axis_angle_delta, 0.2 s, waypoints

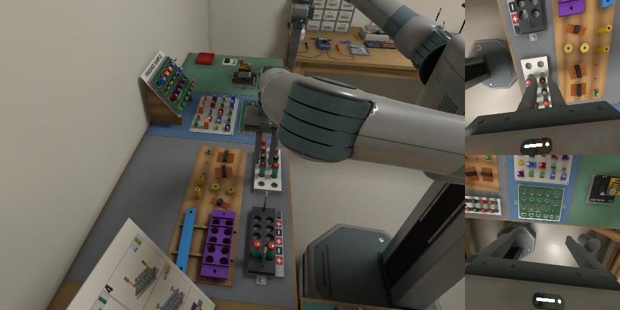R 493 -324 268, 0 0 -100, 0 -100 0, 128. L 540 46 83, 0 0 -100, 100 7 0, 28. Base. Camera 539 695 669, 11 -74 -67, -98 -17 3

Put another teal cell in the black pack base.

right position: 0.0 0.0 0.0; rotation: -0.53 0.85 0.00 0.1
left position: 0.0 0.1 -2.4
base: 0.0 0.0 0.0
